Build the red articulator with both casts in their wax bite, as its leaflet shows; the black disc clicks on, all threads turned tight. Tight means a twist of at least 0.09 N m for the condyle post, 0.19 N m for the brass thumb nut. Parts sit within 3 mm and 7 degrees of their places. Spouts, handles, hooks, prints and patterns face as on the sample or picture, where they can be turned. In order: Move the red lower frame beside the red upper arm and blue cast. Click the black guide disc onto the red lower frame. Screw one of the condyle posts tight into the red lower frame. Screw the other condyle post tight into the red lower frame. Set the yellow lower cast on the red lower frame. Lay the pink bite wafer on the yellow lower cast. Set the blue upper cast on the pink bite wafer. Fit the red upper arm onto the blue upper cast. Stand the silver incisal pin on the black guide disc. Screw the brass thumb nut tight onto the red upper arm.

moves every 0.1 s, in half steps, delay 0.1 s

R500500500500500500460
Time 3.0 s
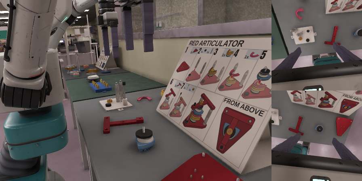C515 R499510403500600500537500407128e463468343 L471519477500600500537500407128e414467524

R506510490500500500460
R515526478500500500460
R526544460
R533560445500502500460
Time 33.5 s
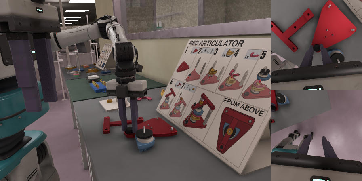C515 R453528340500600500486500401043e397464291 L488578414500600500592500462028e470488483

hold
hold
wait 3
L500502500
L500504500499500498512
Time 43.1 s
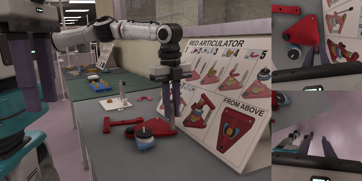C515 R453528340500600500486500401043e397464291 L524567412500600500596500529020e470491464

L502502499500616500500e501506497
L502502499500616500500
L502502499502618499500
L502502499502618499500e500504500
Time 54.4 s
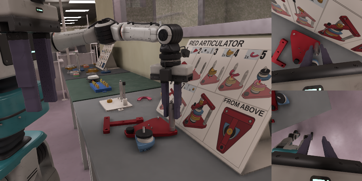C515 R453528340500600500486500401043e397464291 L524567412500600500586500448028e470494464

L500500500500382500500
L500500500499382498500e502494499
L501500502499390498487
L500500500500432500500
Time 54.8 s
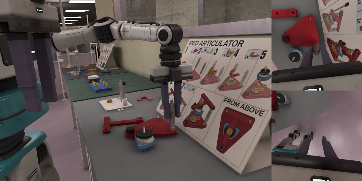C515 R453528340500600500486500401043e397464291 L524567412500600500594500534028e470492463

L500500500500476500500
hold
hold
hold
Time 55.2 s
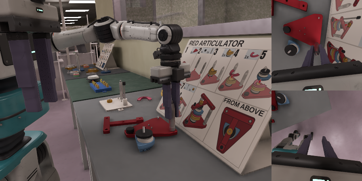C515 R453528340500600500486500401043e397464291 L524567412500600500585500552020e470492464

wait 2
L500500500500550500500e499496498
L500502500500600500500
L500502500500616500500
L500502500500618500500
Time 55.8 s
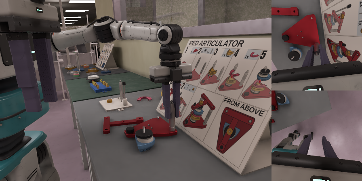C515 R453528340500600500486500401043e397464291 L524567412500600500598500518020e470492464

L500502500500618500500e501504502
L500502500500618500500
L500502500500618500500
L500504500500618500500e502504499
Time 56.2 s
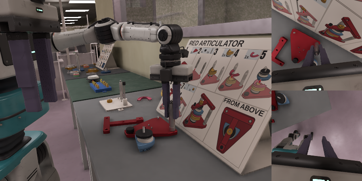C515 R453528340500600500486500401043e397464291 L524568412500600500575500434020e470494464

L500504500500618500500
L500504500500618500500
L500504500500618500500
L500504500500618500500e500500500
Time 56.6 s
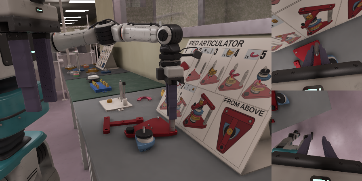C515 R453528340500600500486500401043e397464291 L524568412500600500496500400020e470495465

L500504500500618500500
L502504499500618500500
L502504499500618500500
L500504500500618500500e500500500
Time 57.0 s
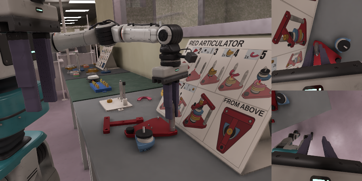C515 R453528340500600500486500401043e397464291 L524568412500600500419500441020e470496464

L500504500500618500500
L500504500500618500500
L500504500500618500500
L500504500500618500500
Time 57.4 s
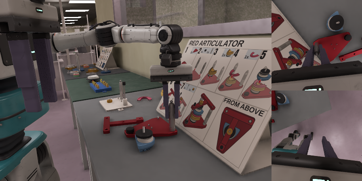C515 R453528340500600500486500401043e397464291 L524568412500600500403500526020e471497465

L500504500500618500500e500500500
L500504500500618500500
L500504500500618500500
L500504500500618500500
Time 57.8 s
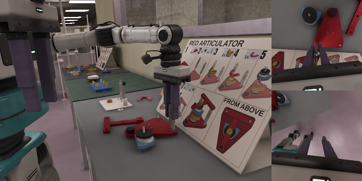C515 R453528340500600500486500401043e397464291 L524568412500600500460500592020e471497465

L500504500500620500500e500500500
L500504500500612500510
L501502502500570500507
L501502502500526500500
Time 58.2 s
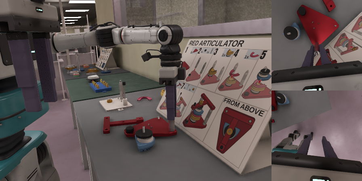C515 R453528340500600500486500401043e397464291 L524568412500600500544500590020e471498465

hold
hold
L501500502
L500500500500492500500
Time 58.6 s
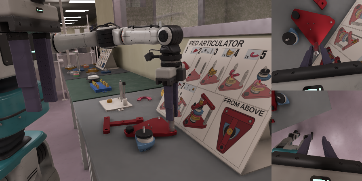C515 R453528340500600500486500401043e397464291 L524568412500600500554500584028e471498465

L500498500500450500500
L500498500500406500500e501494497
L500500500500386500500
L500498500500382500500
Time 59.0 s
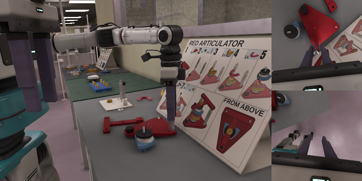C515 R453528340500600500486500401043e397464291 L524568412500600500520500598028e471498465

L500500500500382500500e498492501
L500500500502382499500
L499498498500382500500
L500498500500382500500
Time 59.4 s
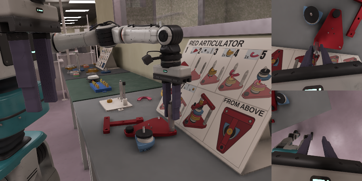C515 R453528340500600500486500401043e397464291 L524568412500600500436500577028e470497465

L501500502500382500500
L500498500500382500500e499492498
L500498500500382500500
L500498500500382500500
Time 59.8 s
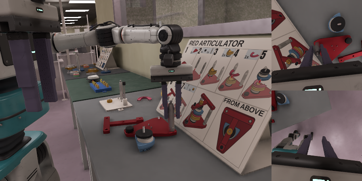C515 R453528340500600500486500401043e397464291 L524568412500600500400500498028e471496465

L500502500500382500500e499496498
L500502500500382500500
L499500498500382500500
L498500501500382500500e498492501
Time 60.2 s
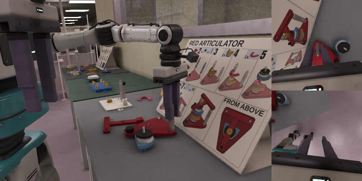C515 R453528340500600500486500401043e397464291 L524568412500600500439500421028e470495464

L500500500500382500500
L500498500500382500500
L499500498500382500500e497494499
L500500500499390498488
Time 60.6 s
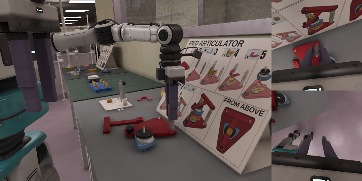C515 R453528340500600500486500401043e397464291 L524567412500600500524500403028e470495464

L500500500499432498500
L501500502500476500500
L500500500
hold
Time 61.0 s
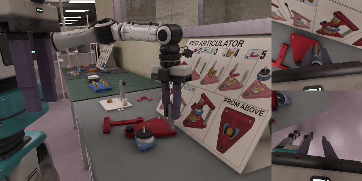C515 R453528340500600500486500401043e397464291 L524567412500600500570500429022e470494464

hold
hold
L499500498498500501495
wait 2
L499502498500546500500
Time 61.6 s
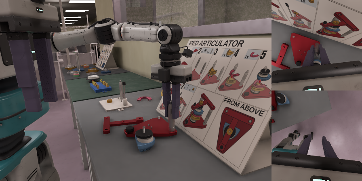C515 R453528340500600500486500401043e397464291 L524567412500600500570500429020e470494464

L499504498499592498500e502502508
L501506502499608498500
L500508504501608497500
L500508504502608495500e503500517
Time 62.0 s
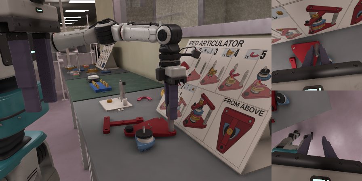C515 R453528340500600500486500401043e397464291 L524568412501600500514500401021e470494465

L501508506502610495500e502498520
L500508509503610496500e503502517
L501508511504608500500e501508506
L502508512506608499500e503508501
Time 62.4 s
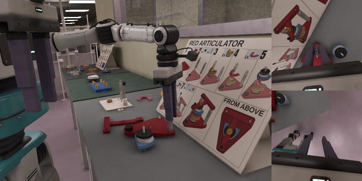C515 R453528340500600500486500401043e397464291 L524568411503600497437500422021e471494467

L504508511508610498500e498506501
L504506507507610496500e500504500
L504508507507608496500e500504500
L505506509507608496500e499506503
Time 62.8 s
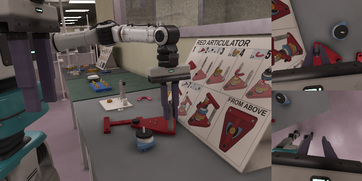C515 R453528340500600500486500401043e397464291 L523568411502600497400501492021e471495468

L508506510506610494500e500502504
L510506506505610493500
L512506505505602493500
L512506505502564492500
